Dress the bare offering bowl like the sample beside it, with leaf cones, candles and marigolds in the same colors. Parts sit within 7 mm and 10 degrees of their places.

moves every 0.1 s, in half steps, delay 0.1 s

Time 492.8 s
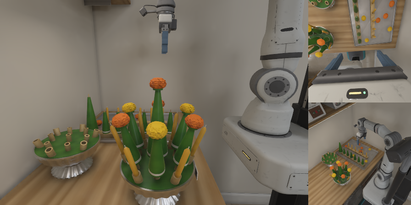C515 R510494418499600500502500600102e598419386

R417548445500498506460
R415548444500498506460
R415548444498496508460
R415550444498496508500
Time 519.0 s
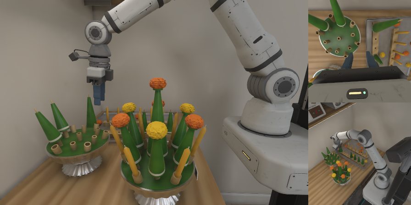C515 R453539391489599507498493600040e542439385

R564506578494508505500
R564508578494508505500
R562510578496508505500
R558524570496508505500
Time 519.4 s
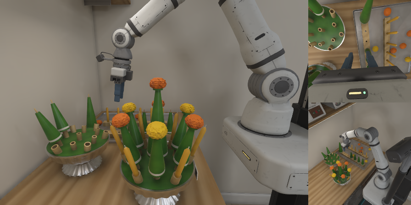C515 R467540408485599503505497600040e552433392

R549538559496506505500
R529542536
R509538511
R500524500
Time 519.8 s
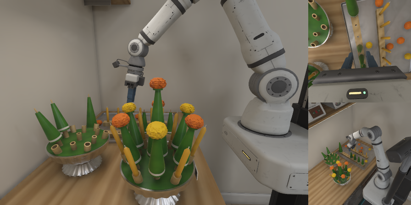C515 R475548419482598502509500600040e556431398

hold
hold
hold
hold
hold
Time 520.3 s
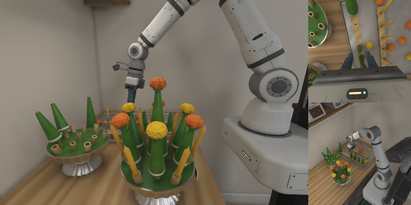C515 R475550419482598502509499600040e555432398

hold
R501522498498500499492
R501546498
R501562498
R501562498499502502500
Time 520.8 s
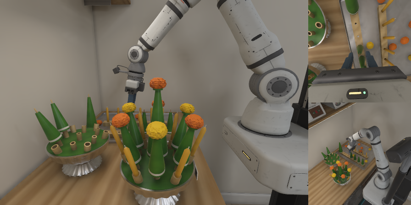C515 R475555419483598501509500600035e552434399

R502550501
R501534503
R500518500
hold
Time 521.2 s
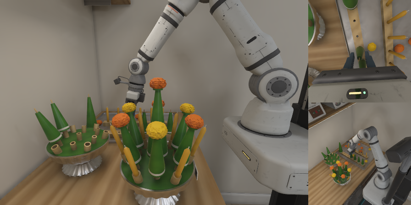C515 R475566419482598501509501600032e546438401

hold
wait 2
R502498501500500500488
hold
R500500500
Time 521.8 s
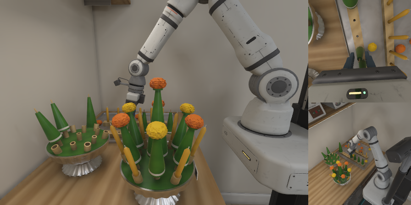C515 R475566418482598501509501600032e545439401

hold
R500488500
R500464500
R486442491498498499500
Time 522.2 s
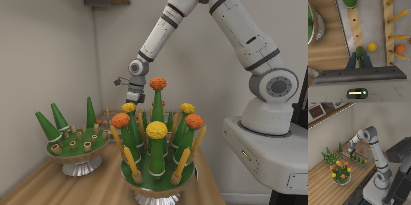C515 R475566418482598501509501600021e546438401

R460432473494496498500
R437432460490496499500
R426438454486496498500
R425442452486494498500
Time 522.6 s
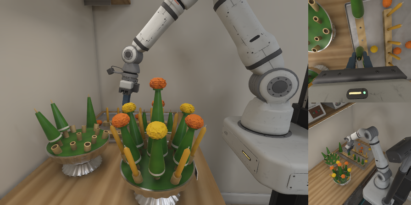C515 R468552414483598497508504600021e549436398

R423442451486494498500
R422442449485494500500
R421442451485494500500
R424452449485494500500
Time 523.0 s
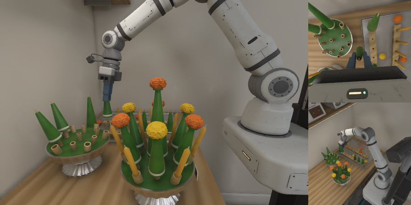C515 R451539403485598486504514599021e542440396

R425468445485496500500
R441494453490496499500
R471520470
R493526487497500501500
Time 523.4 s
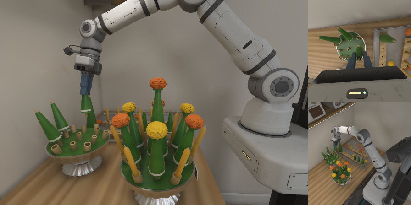C515 R436532392487596477500523597021e532448394

R501514496
hold
hold
hold
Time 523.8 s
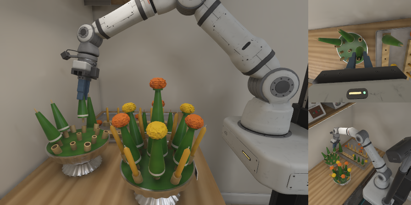C515 R435536390486596476500524597021e531450394

hold
R503508499
R503518497
R503522497
R501518496
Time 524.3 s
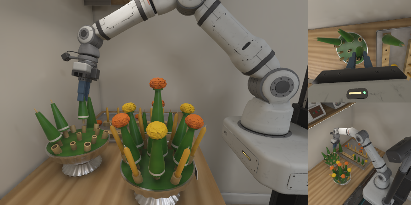C515 R435537390486596476500524597021e531450393

R501510496
hold
hold
hold
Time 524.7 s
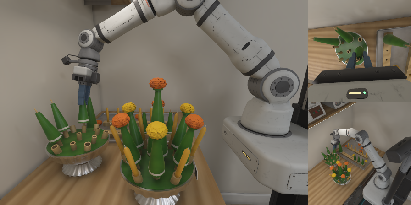C515 R436541389486596476500524597021e530451393

R500506500497500501500
R500514500494500500500
R499516502492500498500
R499514504492500498500
R499508502494500500500
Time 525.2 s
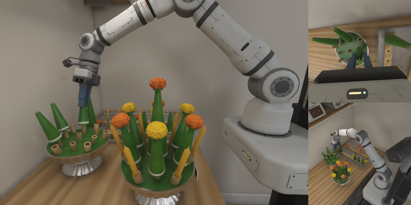C515 R436543389487595472500528596021e529452394

hold
hold
hold
R500500500500500500519
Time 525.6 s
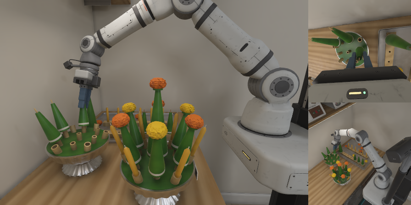C515 R435544390487594470500530595021e528453395

hold
hold
hold
hold
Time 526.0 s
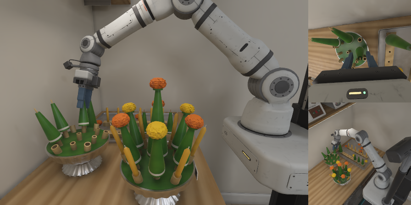C515 R435544390487594470500530595040e528453395

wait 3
R500478508
R505460516
R530460530504496499500
R561474540510492501500
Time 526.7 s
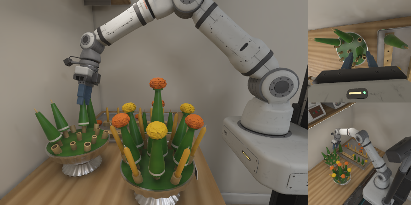C515 R436540391487594470500530595040e530451396

R581490542513490504500
R591500543515490505500
R593506543516490503500
R591508543514490502500
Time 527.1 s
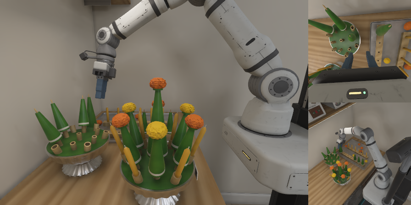C515 R451537400486596478493522597040e542440397

R593508543514490502500
R594508542516490503500
R592510541516490503500
R590516540514490502500
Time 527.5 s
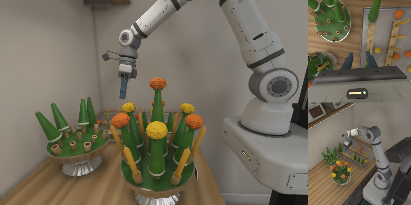C515 R471539410485598487485511598040e556431397

R581528537514490502500
R565538533512492502500
R538542518
R515538507503498499500
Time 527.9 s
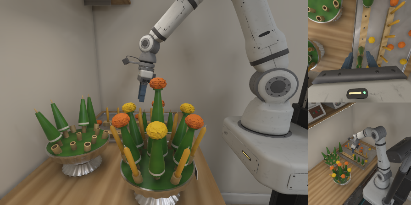C515 R488544418483598495478501598040e566427397

R502524501
hold
hold
hold
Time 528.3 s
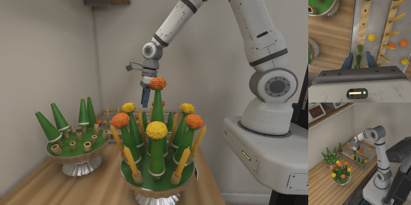C515 R490550418483599496477500597040e564428398

hold
R500522500499500502492
R500544500
R499562502
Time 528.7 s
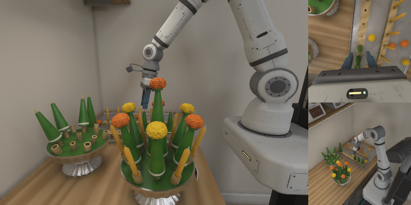C515 R490551418483598496477500597040e563428399

R500564500
R502552501
R502534501
R502516501
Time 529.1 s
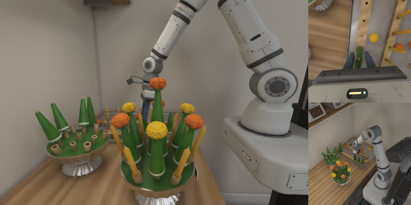C515 R490564419483598496477500597032e555433402

hold
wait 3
R500500500500500500488
hold
hold
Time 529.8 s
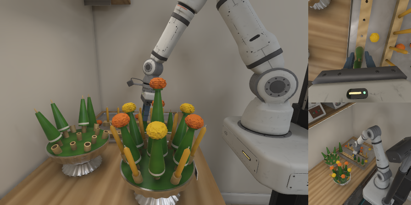C515 R490566419482598496477500597032e553434402

hold
R500486500
R500464500
R496440492502500501500
